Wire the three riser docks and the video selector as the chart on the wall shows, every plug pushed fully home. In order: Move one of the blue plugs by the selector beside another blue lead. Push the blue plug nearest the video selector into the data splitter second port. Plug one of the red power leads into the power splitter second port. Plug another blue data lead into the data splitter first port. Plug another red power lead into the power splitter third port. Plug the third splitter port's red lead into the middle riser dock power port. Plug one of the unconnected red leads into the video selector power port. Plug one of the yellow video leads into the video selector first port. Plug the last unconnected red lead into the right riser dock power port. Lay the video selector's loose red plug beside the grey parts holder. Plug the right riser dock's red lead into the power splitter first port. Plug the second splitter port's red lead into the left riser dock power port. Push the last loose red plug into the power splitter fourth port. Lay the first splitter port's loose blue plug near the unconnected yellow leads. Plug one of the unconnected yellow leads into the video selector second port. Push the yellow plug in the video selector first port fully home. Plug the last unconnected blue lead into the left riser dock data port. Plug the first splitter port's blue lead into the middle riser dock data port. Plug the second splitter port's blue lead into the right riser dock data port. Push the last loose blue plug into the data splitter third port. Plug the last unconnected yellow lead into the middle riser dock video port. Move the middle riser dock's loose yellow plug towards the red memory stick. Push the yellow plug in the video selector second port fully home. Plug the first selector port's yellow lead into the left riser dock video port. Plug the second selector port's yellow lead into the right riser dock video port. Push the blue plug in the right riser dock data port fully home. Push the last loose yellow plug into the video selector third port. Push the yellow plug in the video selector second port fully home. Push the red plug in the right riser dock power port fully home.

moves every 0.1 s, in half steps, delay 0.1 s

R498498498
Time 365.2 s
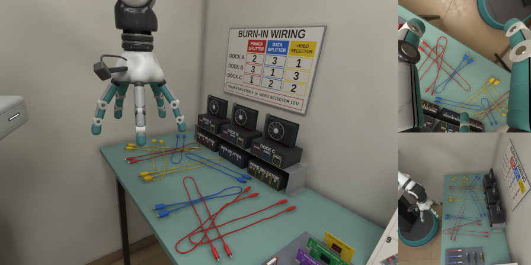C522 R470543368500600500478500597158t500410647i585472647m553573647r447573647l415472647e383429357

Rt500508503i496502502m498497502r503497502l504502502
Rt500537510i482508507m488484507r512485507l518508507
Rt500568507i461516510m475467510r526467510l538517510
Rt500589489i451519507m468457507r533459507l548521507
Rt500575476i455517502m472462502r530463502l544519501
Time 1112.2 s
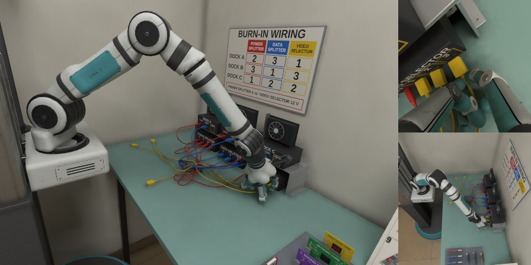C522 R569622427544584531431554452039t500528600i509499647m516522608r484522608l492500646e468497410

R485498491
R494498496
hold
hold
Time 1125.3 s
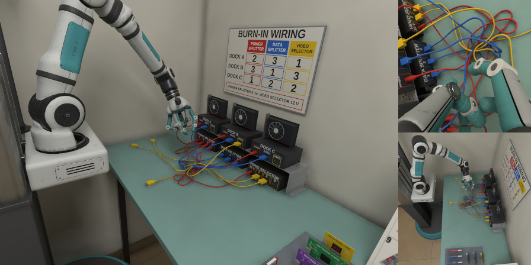C522 R491589478535586463445551566039t500528599i521493647m516522608r484522608l481494647e420471439

R464508523503560508500
R464508523502560502500
R464510523502558502500
R464510523502558502500
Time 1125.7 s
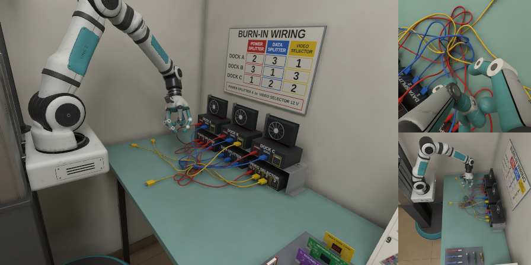C522 R482591484513587453478549584039t500528600i521493647m516522608r484522608l481494647e425476447

R466510521504558500500
R466510521504558500500
R464510521502558502500
R463512519502558502500
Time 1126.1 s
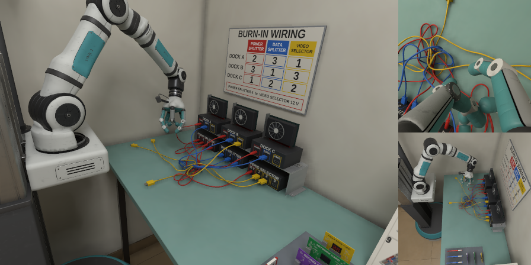C522 R473593489492588453517547587039t500528599i521493647m516522608r484522608l481494647e429479452

R465512519502558500500
R465512517502558500500
R463512517504558500500
R463514517504558500500
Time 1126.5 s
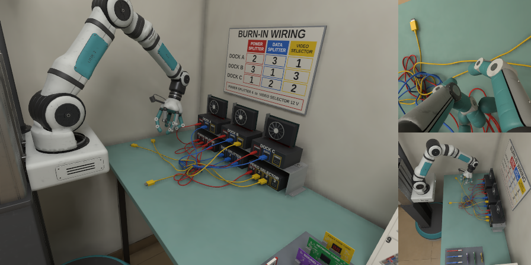C522 R465597494473589463553546571039t500528600i521493647m516522608r484522608l481494647e431481453

R463514517502558500500
R463516517502558500500
R463516515502558498500
R463516515502558498500
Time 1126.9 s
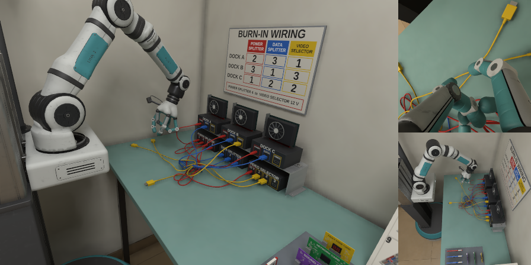C522 R456600499461589478579545542039t500528599i521493647m516522608r484522608l481494647e431480451

R463518515504556500500
R463522515504556500500
R461522515502558498500
R461522515502558498500
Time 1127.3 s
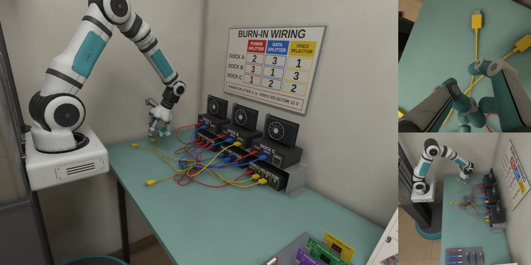C522 R448605504457590497590543504039t500528600i521493647m516522608r484522608l481494647e429478449

R461524513502556498500
R465522511500552498500
R469518511500546500500
R477514508502534500500
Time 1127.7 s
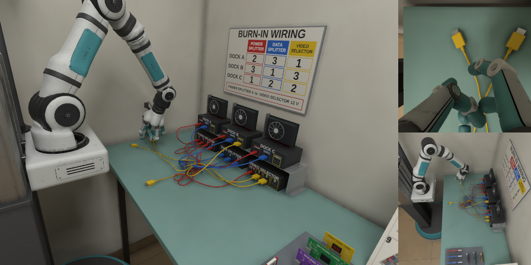C522 R440611508460591514585542469039t500528599i521493647m516522608r484522608l481494647e426476447

R484508503502520498500
hold
R498498498500502500500
hold
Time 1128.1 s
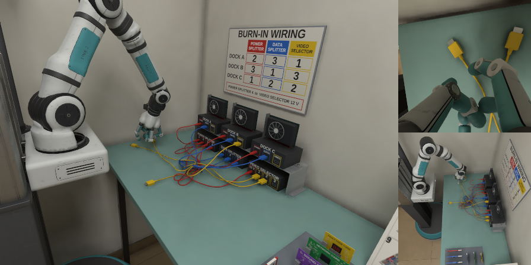C522 R438612509462591518582542461039t500528600i521493647m516522608r484522608l481494647e425475446

hold
Ri502499500l496498500
hold
hold
hold
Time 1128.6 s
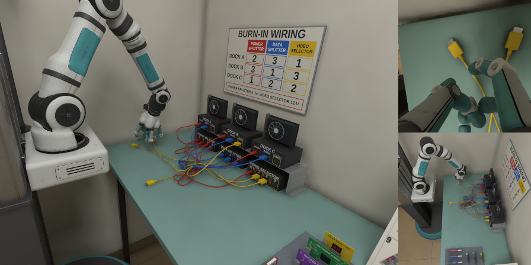C522 R438612509462591518582542461039t500528599i523492647m516522608r484522608l478493647e425475446

hold
hold
hold
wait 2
R482514505
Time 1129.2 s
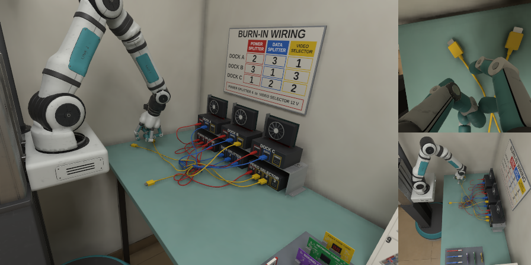C522 R438612509462591518582542461039t500528600i523492647m516522608r484522608l477492647e425475446

R465530513502496500500
R457536517
R461534515500496500500
R477530508
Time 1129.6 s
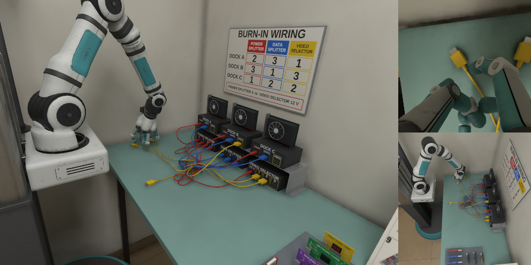C522 R431619512462591517583542463039t500528599i523492647m516522608r484522608l477492647e425478453

R492526501
R500518496
R500510496
R500504498
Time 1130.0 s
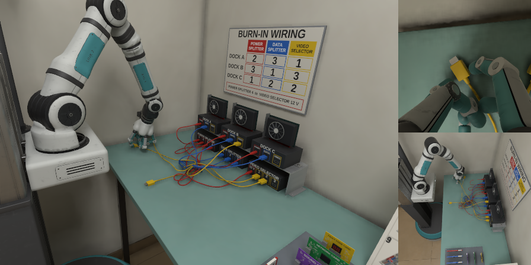C522 R429624513461591517583542464039t500528600i523492647m516522608r484522608l477492647e426481456

hold
hold
hold
Ri491503500l509503500
Ri485505494l515505494
